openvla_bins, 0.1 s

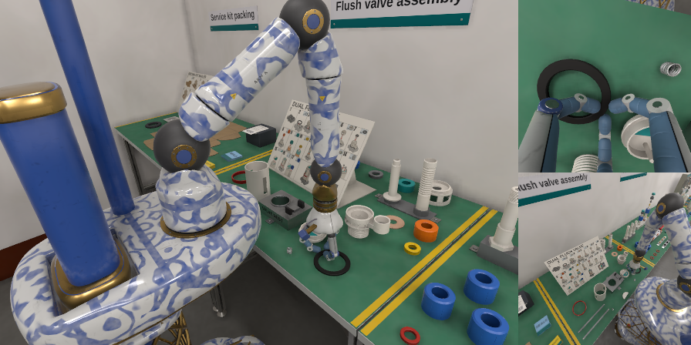R 176 219 854, 7 89 45, -28 -41 87, 15, tips 0 -15 133, 13 8 132, -13 8 132. Base. Camera 593, -8 -89 -45

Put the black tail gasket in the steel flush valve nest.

128 128 128 128 128 128 19 128 125 128 127 128 128 125 130 128 128 128 128
